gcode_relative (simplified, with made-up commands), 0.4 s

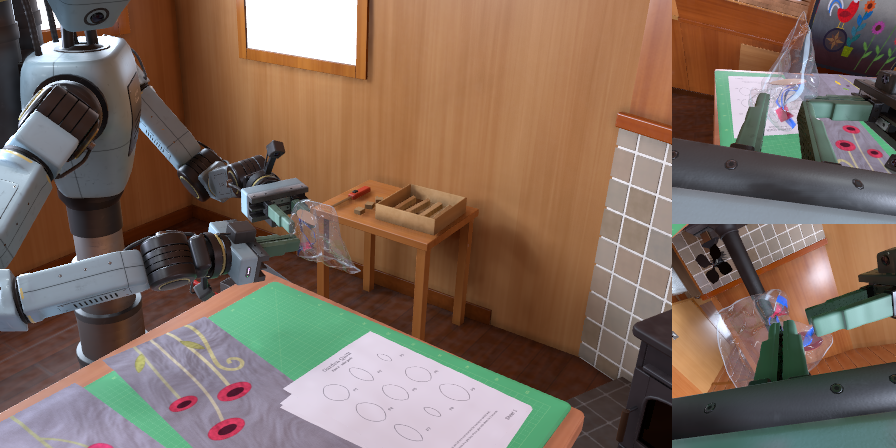R 377 -356 163, 88 46 -13, -44 88 17, 2. L 398 -303 174, 38 -92 -7, -93 -38 -1, 29. Camera 311 -1371 661, 13 90 -42, 99 -13 1

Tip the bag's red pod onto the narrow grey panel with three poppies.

T1 G91 G1 X0.0 Y-0.1 Z0.0 A0.0 B0.0 C0.0 S0.0
T2 G91 G1 X0.0 Y-1.3 Z0.2 A0.0 B-0.1 C-0.1 S8.5
